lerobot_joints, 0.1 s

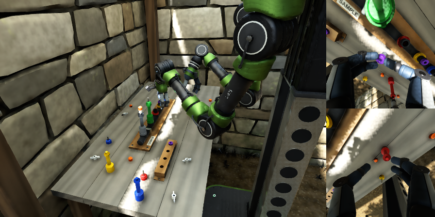R joints 26 -13 141 42 -110 126, 347 -276 945, 0 1 -100, -65 -76 -1, 46, tips 0 -32 145, 12 31 146, -12 31 146. L joints -38 16 106 11 -86 164, 473 -105 933, -2 4 -100, 56 -83 -4, 10, tips 0 15 129, 12 -13 131, -12 -12 131. Torso joints 621. Base. Camera 176 835 1476, 26 -83 -50, -96 -27 -5
{"right_j1.pos": 26.5, "right_j2.pos": -13.2, "right_j3.pos": 141.0, "right_j4.pos": 42.0, "right_j5.pos": -109.9, "right_j6.pos": 125.6, "right_grip.pos": 36, "right_thumb_x.pos": 0.0, "right_thumb_y.pos": -31.9, "right_thumb_z.pos": 145.1, "right_index_x.pos": 11.5, "right_index_y.pos": 31.1, "right_index_z.pos": 146.2, "right_middle_x.pos": -11.5, "right_middle_y.pos": 31.0, "right_middle_z.pos": 146.2, "left_j1.pos": -37.6, "left_j2.pos": 16.0, "left_j3.pos": 105.7, "left_j4.pos": 10.9, "left_j5.pos": -85.6, "left_j6.pos": 164.3, "left_grip.pos": 8, "left_thumb_x.pos": 0.0, "left_thumb_y.pos": 14.8, "left_thumb_z.pos": 128.8, "left_index_x.pos": 11.5, "left_index_y.pos": -12.7, "left_index_z.pos": 130.9, "left_middle_x.pos": -11.5, "left_middle_y.pos": -12.2, "left_middle_z.pos": 131.1, "t1.pos": 620.5, "forward.pos": 0.0, "left.pos": 0.0, "turn_left.pos": 0.0}

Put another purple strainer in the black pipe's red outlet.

{"right_j1.pos": 29.6, "right_j2.pos": -14.6, "right_j3.pos": 139.9, "right_j4.pos": 42.2, "right_j5.pos": -110.1, "right_j6.pos": 121.7, "right_grip.pos": 36, "right_thumb_x.pos": 0.0, "right_thumb_y.pos": -32.2, "right_thumb_z.pos": 145.1, "right_index_x.pos": 11.5, "right_index_y.pos": 31.3, "right_index_z.pos": 146.2, "right_middle_x.pos": -11.5, "right_middle_y.pos": 31.1, "right_middle_z.pos": 146.1, "left_j1.pos": -37.9, "left_j2.pos": 22.9, "left_j3.pos": 94.2, "left_j4.pos": 10.9, "left_j5.pos": -80.9, "left_j6.pos": 163.6, "left_grip.pos": 6, "left_thumb_x.pos": 0.0, "left_thumb_y.pos": 13.6, "left_thumb_z.pos": 128.6, "left_index_x.pos": 11.5, "left_index_y.pos": -11.5, "left_index_z.pos": 129.6, "left_middle_x.pos": -11.5, "left_middle_y.pos": -10.6, "left_middle_z.pos": 129.7, "t1.pos": 620.5, "forward.pos": 0.0, "left.pos": 0.1, "turn_left.pos": 0.0}
